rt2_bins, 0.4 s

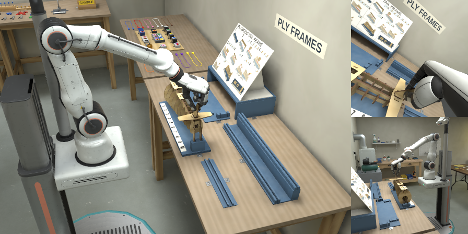R 522 60 224, 8 -2 -100, 99 -8 8, 0, tips 22 56 175, 23 75 178, 9 64 89, -15 61 80, -31 59 72. Base. Camera 101 -1164 1051, 21 80 -56, 97 -26 0

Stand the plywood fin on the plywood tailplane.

0 126 128 126 128 126 128 255 128 128 128 128 128 128 128 128 128 128 128 128 128 128 128 128 128 128
